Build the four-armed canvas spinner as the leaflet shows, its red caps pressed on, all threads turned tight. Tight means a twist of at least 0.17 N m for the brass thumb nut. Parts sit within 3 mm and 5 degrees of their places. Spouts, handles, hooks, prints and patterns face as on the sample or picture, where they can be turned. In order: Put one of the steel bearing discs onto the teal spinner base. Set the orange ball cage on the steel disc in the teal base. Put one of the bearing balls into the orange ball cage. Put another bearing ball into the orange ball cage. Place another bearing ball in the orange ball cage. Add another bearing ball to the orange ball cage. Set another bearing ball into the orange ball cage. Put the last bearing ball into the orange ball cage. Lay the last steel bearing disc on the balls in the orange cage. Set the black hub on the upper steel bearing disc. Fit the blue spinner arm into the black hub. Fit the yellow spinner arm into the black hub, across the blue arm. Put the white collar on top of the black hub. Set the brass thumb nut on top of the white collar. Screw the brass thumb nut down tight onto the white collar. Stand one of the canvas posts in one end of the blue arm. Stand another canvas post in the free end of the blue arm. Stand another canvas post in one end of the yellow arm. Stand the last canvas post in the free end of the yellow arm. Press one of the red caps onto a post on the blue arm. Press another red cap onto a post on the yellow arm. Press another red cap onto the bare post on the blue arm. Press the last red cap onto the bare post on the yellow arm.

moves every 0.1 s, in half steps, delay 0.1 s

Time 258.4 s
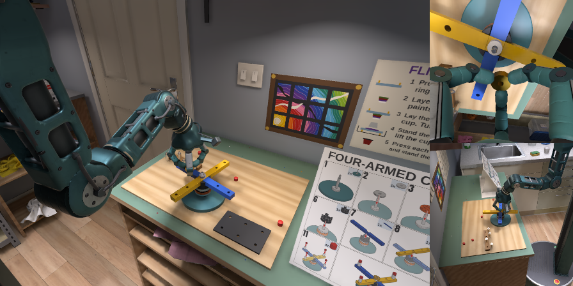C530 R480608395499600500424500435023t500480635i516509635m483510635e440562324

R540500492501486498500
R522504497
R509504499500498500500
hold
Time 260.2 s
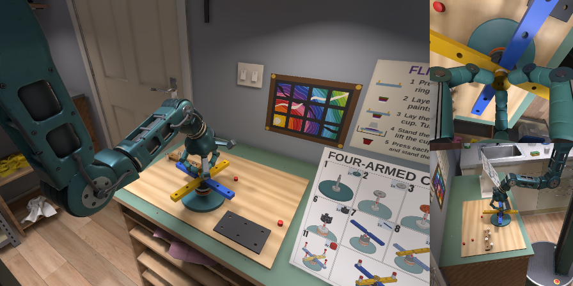C530 R488611394500600500429500430023t500480635i516509635m483510635e442562325

R500504500499560502500m508497496
R500504500499586502500t500504498m508497496
R500502500498598499500m508497496
R500502500498602499500m508497496
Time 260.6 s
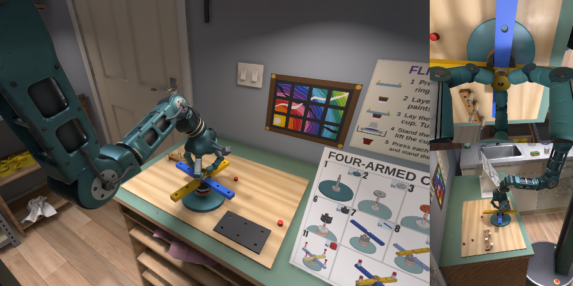C530 R488611394499600501404500471023t500480635i516509635m483510635e443562329

R500502500498602499500m508497496
R500502500500602500500m508497496
R500502500500602500500m508497496
R501502498497594501500m508497496
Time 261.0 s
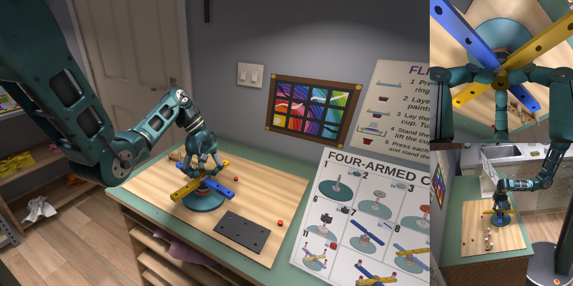C530 R488611394500600501411500545023t500480635i516509635m483510635e446560339

R503502499497560501500m508497496
Ri494497497m508497496
Ri493496497m508498496
Rm508498496
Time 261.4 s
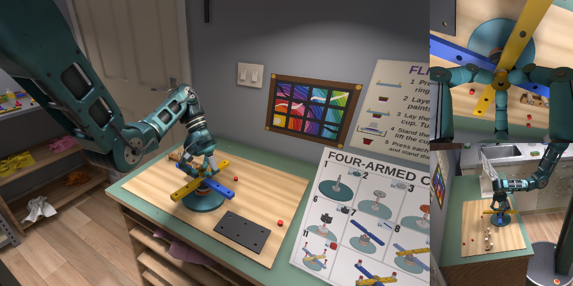C530 R488611394500600500432500574023t500480635i516510635m483510635e450557346

Rt500503498i495497497m506498497
R501504498500498500500t500501499i498499499m502499499
R501504498500494500500t500499500i501500500m499500500
R501504498500486500500t500498500
R501504498499474502500t500498500i502501500m499501500
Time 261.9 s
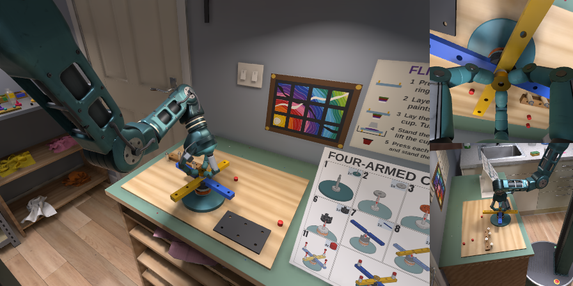C530 R488611394500600500431500573024t500479634i517510635m482510636e450557346

R500502500499442502500t500498500m498501500
R500500500500412500500
R501500498503396499500
R501500498502394501500i501501500
